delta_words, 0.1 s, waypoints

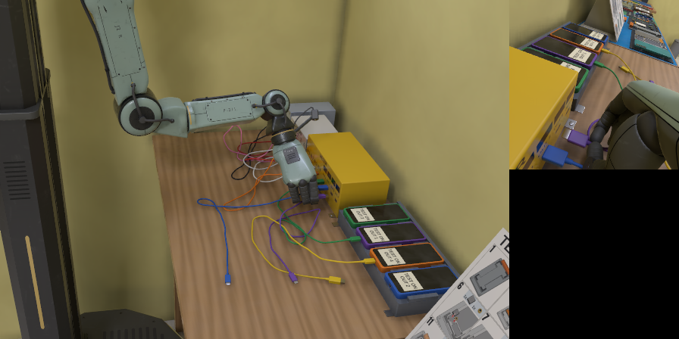R 186 802 1275, 31 95 10, 17 5 -98, 0, tips 22 47 129, 25 64 131, 8 52 85, -13 49 75. Base. Camera 830, 2 49 87, 100 -5 0

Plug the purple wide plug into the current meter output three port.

R right 4 up 7 away 1 tipaway 2t501504498i500496498m500500500r500500500 B500500500
